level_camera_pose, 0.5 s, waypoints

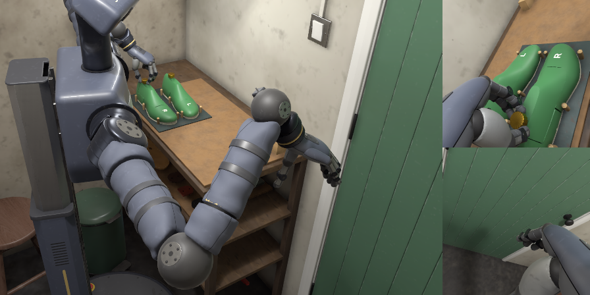R 208 604 768, 0 100 0, 96 0 27, 96, tips 15 -12 123, 21 106 124, 4 106 125, -13 107 122, -28 104 102. L -261 813 1621, 0 100 0, -99 0 13, 17, tips 17 -31 124, 24 -62 125, 5 -63 125, -10 -43 56, -22 -42 50. Base. Camera 925, 3 57 82, 100 -5 0
R552651442500600500596500527096t500500500i500500500m500500500r500500500l500500500 L435703655500600500401500513017t500500500i500500500m500500500r500500500l500500500 B500500500

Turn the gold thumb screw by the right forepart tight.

L434703655500600500403500524002t492479492i497513495m500511495
